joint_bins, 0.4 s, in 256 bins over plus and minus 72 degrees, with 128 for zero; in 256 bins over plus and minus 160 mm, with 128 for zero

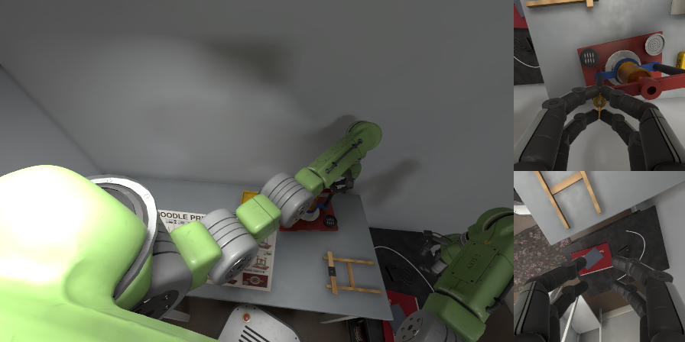R joints 21 -3 65 47 127 139 107, 511 -361 189, 0 0 -100, 100 -2 0, 31, tips 18 -24 147, 18 23 147, -18 23 147, -18 -23 146. L joints -22 43 30 28 44 -125 -8, 634 -25 227, 0 0 -100, -27 96 0, 0, tips 19 7 146, 18 -7 146, -18 -7 146, -18 7 146. Torso joints 809. Base. Head 28 50. Camera 102 34 851, 56 30 -77, 47 -88 0

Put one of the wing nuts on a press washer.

128 128 128 128 128 128 128 62 128 128 128 128 128 128 128 128 128 128 128 128 129 129 120 138 132 123 46 0 128 128 128 128 128 128 128 128 128 128 128 128 128 128 128 128 128 128
